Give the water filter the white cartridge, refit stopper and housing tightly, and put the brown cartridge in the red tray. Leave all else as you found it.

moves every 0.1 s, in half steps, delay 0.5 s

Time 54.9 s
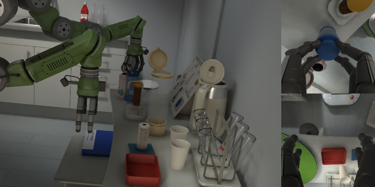C519 R466617513500600500497500600126t518426647i518574647m482574647r482426647e395582500 L501627703500600499431500428028t519522646i518478646m482478646r482521646e445569649

L499498499t499486495i501522492m501520492r501479492
Lt500497499i500505499m500505499r500495499
Lt500501500i500499500m500499500r500501500
Lt500501500i500499500m500499500r500501500
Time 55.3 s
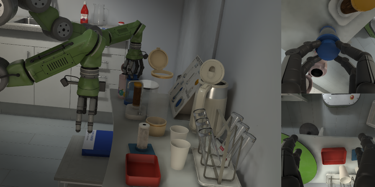C519 R466617513500600500497500600126t518426647i518574647m482574647r482426647e395582500 L501629702500600500431500428028t519522646i518478646m482478646r482521646e445571649

L497498497t500501500i500499500m500499500r500501500
Lt500502500i500499500m500498500r500502500
Lt500504500i500497500m500496500r500504500
Lt500504500i500496500r500504500
Lt500501500r500502500
Lm500500499
L499492499t500503500i500497500m500496500r500504500
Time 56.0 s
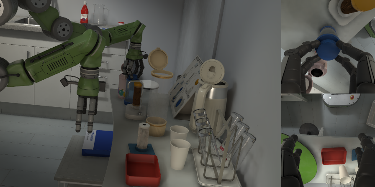C519 R466617513500600500497500600126t518426647i518574647m482574647r482426647e395582500 L501629702501600500431500428034t519525646i518475647m482476646r482524646e445571649

L499474499t500505500i500495500m500494500r500506500
L500458494500502500500t499505501i500496500
L501458484
L506464467500504500500t500502500r500502500
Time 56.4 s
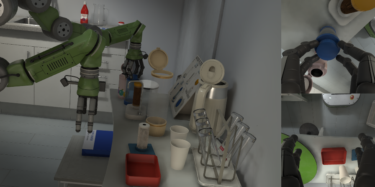C519 R466617513500600500497500600126t518426647i518574647m482574647r482426647e395582500 L501629702500600500431500428041t519528646i518471647m482472646r482527646e445571649

L514472439500508500500t500501500
L523480414500510503500
L527488402500510503500
L527492404499508501500
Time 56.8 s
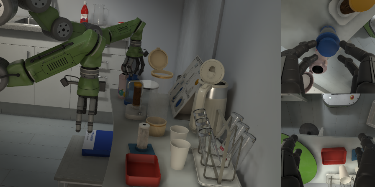C519 R466617513500600500497500600126t518426647i518574647m482574647r482426647e395582500 L501624702501600500430500429050t519533647i518467647m482467646r482532646e445569648

L520496423497508500500
L512498446
L505498474500502500500
hold
